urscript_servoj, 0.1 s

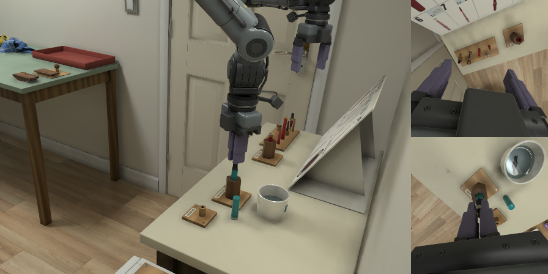R joints 67 19 -122 86 -50 -19 -115, 371 -113 120, 0 0 -100, 100 2 0, 10. L joints -40 5 -3 140 8 -100 -2, 205 246 273, 0 0 -100, 0 -100 0, 94. Torso joints 786. Base. Camera 992 -581 518, -78 47 -41, 50 87 6
servoj([1.1752, 0.3311, -2.1273, 1.5073, -0.8644, -0.3322, -2.0004]) # right
rq_move(229) # right
servoj([-0.7047, 0.0802, -0.0593, 2.4486, 0.1333, -1.7419, -0.0344]) # left
rq_move(0) # left
set_torso([0.786])
set_base([0.000, 0.000, 0.0000])

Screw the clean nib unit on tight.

servoj([1.1016, 0.3713, -2.0067, 1.4929, -0.9287, -0.3875, -1.6135]) # right
rq_move(255) # right
set_base([0.000, 0.000, -0.0001])
